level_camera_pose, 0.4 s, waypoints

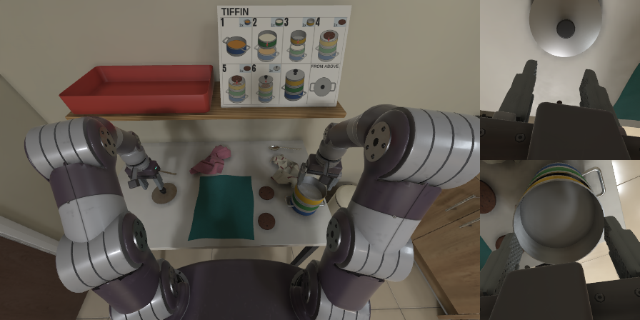R 270 539 372, 1 100 0, 98 -1 -22, 94. L -343 593 398, 1 100 -1, 100 -1 0, 50. Base. Head 0 48. Camera 708, 0 74 67, 100 0 0
R568635343501600500598499478094 L414648349501600499600499500050 B500500500 E500500

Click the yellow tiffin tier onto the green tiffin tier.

R567638343500600500598500478094
